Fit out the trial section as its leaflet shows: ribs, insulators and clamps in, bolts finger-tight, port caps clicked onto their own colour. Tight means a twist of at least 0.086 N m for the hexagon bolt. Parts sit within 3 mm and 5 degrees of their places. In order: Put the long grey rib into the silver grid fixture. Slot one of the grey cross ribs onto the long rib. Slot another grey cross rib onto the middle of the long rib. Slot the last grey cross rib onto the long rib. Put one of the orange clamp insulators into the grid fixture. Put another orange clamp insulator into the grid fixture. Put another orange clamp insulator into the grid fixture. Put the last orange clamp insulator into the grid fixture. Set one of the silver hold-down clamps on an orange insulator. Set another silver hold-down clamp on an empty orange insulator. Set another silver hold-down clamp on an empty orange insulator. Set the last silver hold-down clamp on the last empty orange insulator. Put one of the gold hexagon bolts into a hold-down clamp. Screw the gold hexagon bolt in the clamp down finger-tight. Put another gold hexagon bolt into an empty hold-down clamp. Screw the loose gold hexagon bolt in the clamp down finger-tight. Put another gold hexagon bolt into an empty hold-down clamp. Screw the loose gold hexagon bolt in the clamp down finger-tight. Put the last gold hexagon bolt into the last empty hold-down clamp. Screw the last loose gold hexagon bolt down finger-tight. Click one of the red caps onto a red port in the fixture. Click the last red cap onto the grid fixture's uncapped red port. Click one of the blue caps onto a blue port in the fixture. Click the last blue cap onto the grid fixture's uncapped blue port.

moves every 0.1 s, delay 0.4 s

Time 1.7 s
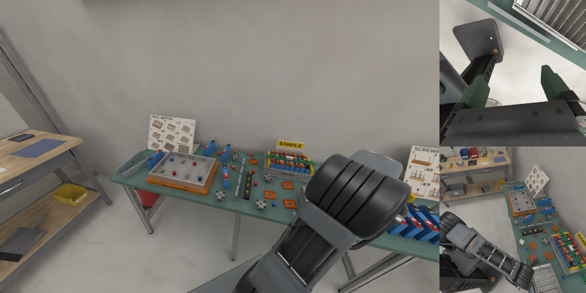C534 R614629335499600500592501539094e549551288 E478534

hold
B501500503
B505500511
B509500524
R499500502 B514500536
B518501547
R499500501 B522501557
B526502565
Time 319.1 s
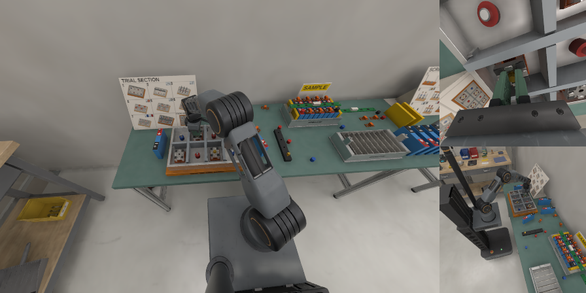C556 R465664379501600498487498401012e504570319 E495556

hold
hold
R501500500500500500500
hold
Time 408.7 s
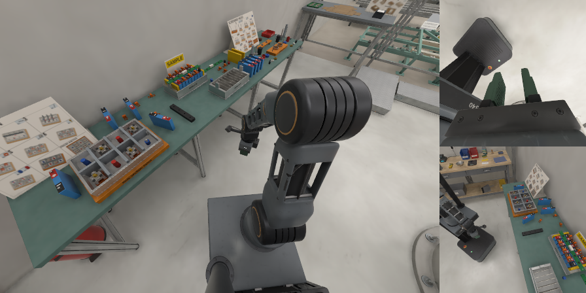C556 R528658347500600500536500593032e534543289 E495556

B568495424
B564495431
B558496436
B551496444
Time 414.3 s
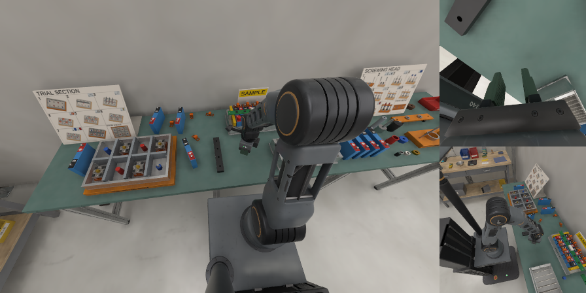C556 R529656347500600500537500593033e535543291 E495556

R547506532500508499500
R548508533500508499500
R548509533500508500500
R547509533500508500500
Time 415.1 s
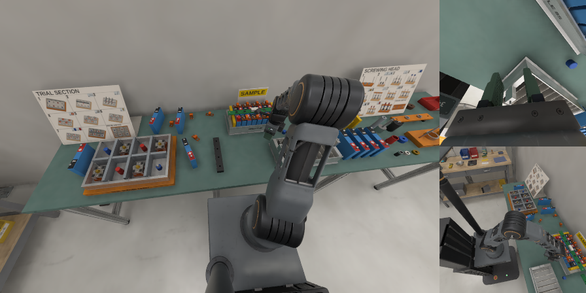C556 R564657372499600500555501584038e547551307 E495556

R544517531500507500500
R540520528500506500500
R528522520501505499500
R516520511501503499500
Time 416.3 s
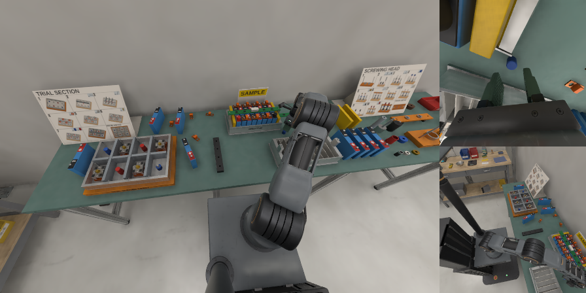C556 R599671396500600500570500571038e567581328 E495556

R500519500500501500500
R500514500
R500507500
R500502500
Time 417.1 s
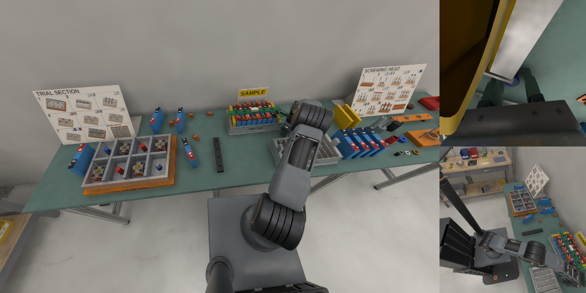C556 R598683396500600500571500570038e568588331 E495556

hold
hold
hold
hold
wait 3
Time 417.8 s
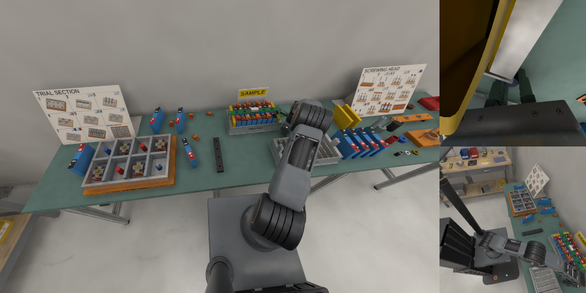C556 R598683396500600500571500570021e568588331 E495556

R500490500
R500477500
R499462500
R497453499
R487451495500501500500
R476455491500502500500
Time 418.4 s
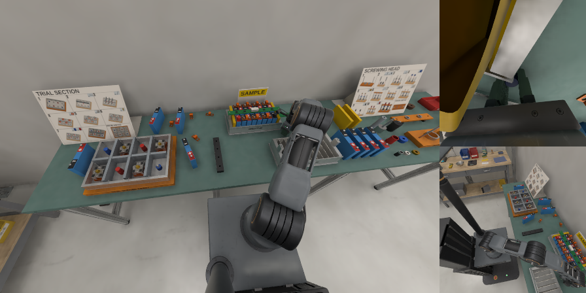C556 R598682396500600500571500570021e568587330 E495556

R463466486500503500500
R455477483499504501500
R449486481499504501500
R448492481499504500500
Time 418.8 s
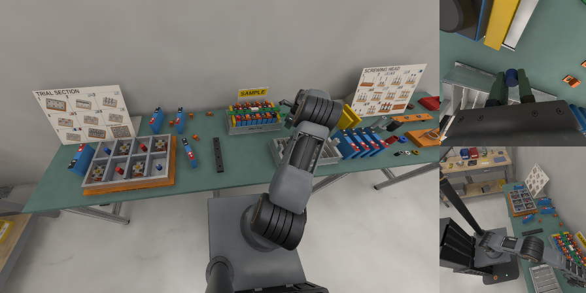C556 R596663395500600501571499570021e565576325 E495556

R447496481500504500500
R447499481500505501500
R447500480500505501500
R447500480500504501500
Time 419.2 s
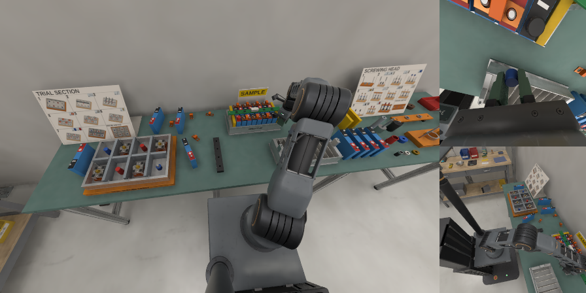C556 R579652389500600500575500566021e555562318 E495556

R447500481500504500500
R447500481499505500500
R446500481499505501500
R447500481500504501500
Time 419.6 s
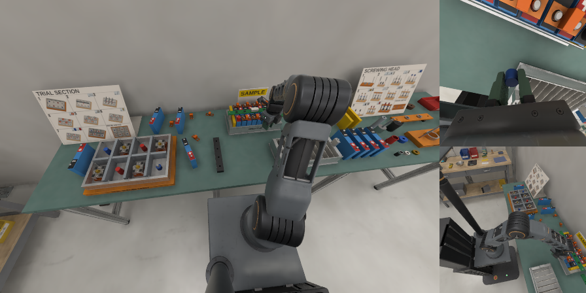C556 R557651380500600500579499561021e545553311 E495556

R447501481500504501500
R447500481500504501500
R447500481500505501500
R447500481500505501500
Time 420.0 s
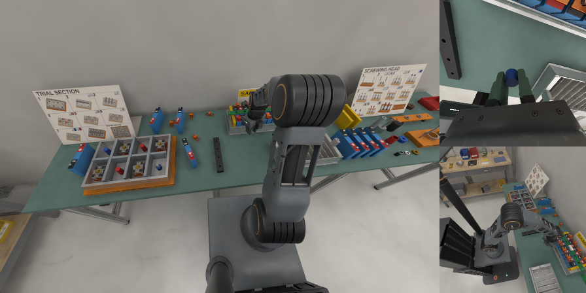C556 R534651372501600500583499556021e536549304 E495556

R447500481500504500500
R447500481499504500500
R447500481499504501500
R446501481500505501500
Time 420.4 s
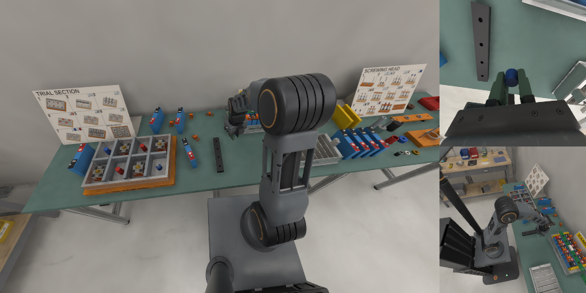C556 R512651363500600500586499550021e529547300 E495556

R446501481500505501500
R446500481500504501500
R447500481500504501500
R447500481500504501500
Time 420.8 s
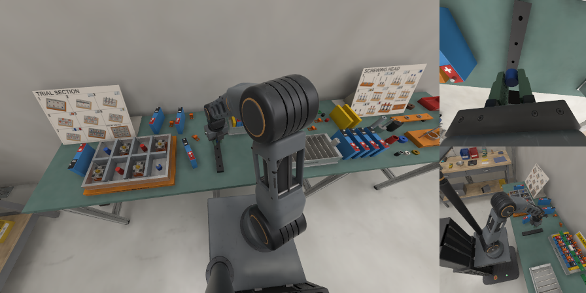C556 R490651355501600500589499545021e521547297 E495556

R446500481500505501500
R446501481499505500500
R446502482499504500500
R446504482500504501500
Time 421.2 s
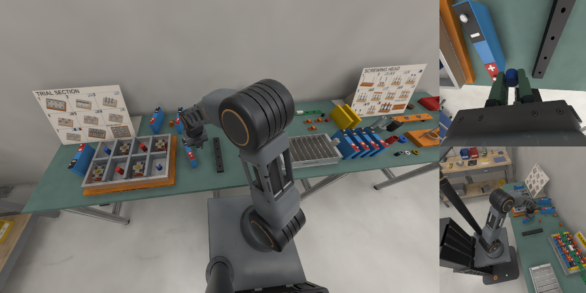C556 R468651346501600500592499539021e512549295 E495556

R448507481500504501500
R451510482500504501500
R459514486500504501500
R470516490
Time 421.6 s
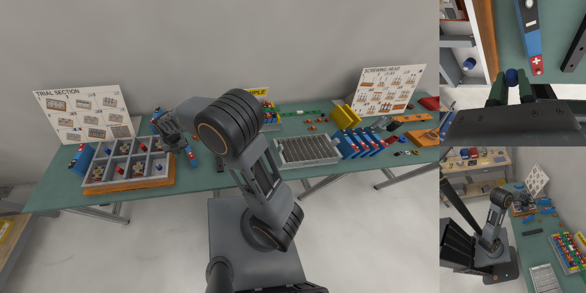C556 R446651338501600500594499533021e501554294 E495556

R483517494500501500500
R491515497500501500500
R496509500
hold
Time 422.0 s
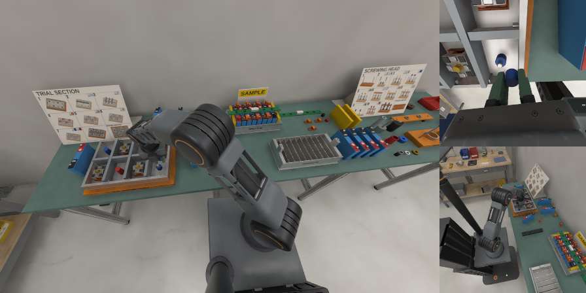C556 R427655330501600500596499527021e489561293 E495556

R501500500
hold
hold
R501502499500500501500
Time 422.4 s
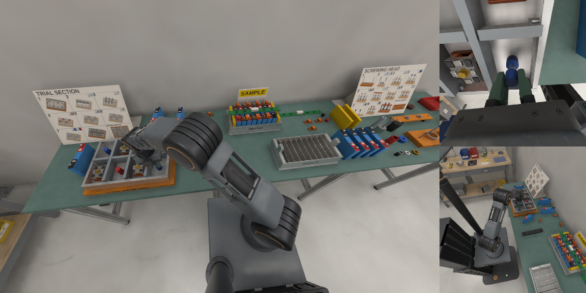C556 R421661328501600500597499525021e485566294 E495556

R501504499
R501505499
R501505500
R500506500
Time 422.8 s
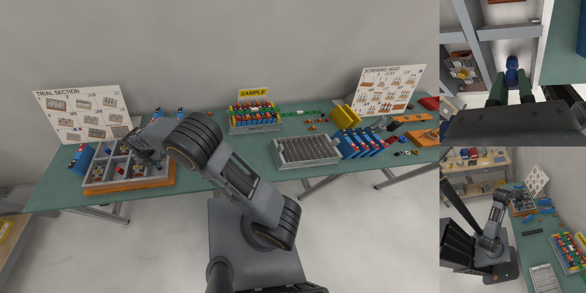C556 R421661328500600500597500525021e485566294 E495556

R500506500
R500506500
R500506500
R500506500
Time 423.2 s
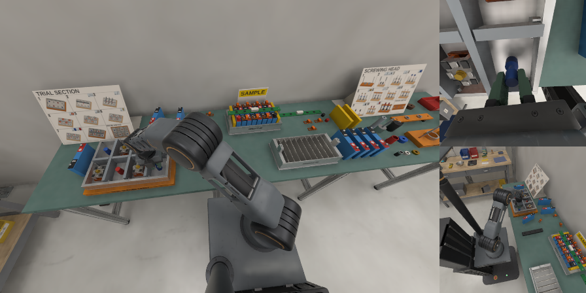C556 R422663328500600500597500525021e484566294 E495556

R501506500
R501506500
R500506500
R500506500
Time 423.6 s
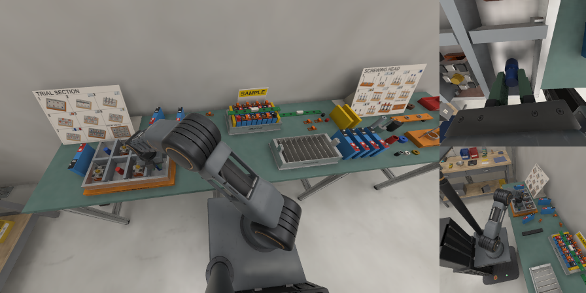C556 R422666328499600500597500525021e484568295 E495556

R501508500
R501508500
R500500500500500500500
hold
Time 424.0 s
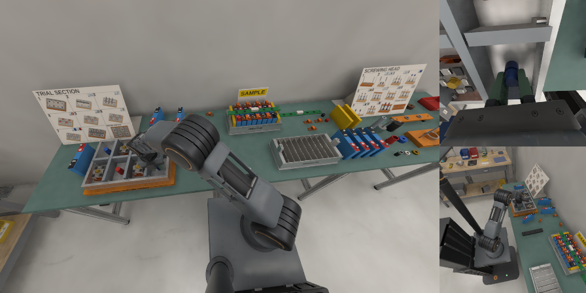C556 R422668328499600500597501525021e483569295 E495556

hold
hold
hold
hold
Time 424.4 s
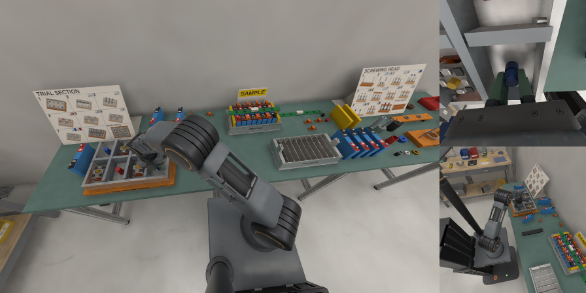C556 R422668328499600501597500525021e483569295 E495556

R501499500
R501498500
hold
hold
hold
R501500500500500500500
hold
hold
hold
R500500500
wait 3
R500500500500500500511
hold
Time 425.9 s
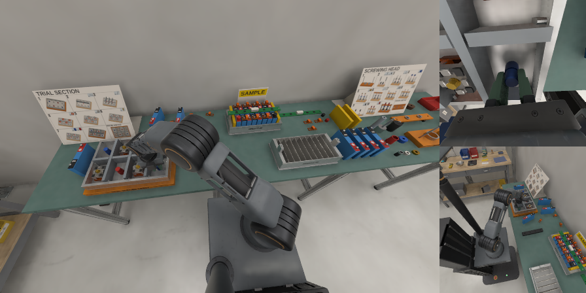C556 R422668328500600501597500525021e483569295 E495556

hold
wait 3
R501497500
R501487500500500501500
R501475500
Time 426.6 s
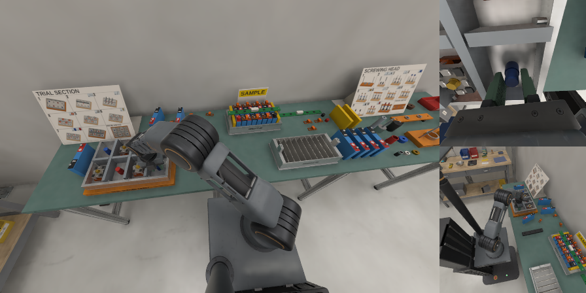C556 R422668328500600501597500525032e483569295 E495556

R501462500
R501453500500500500540
R504448499500500500540
R510448496499500499540
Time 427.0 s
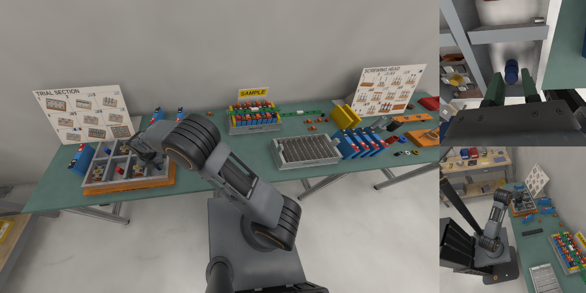C556 R422665328499600501597501525032e484568295 E495556

R523455491499501499540
R535465486500502500540
R544476482500502500540
R549485480500502499540
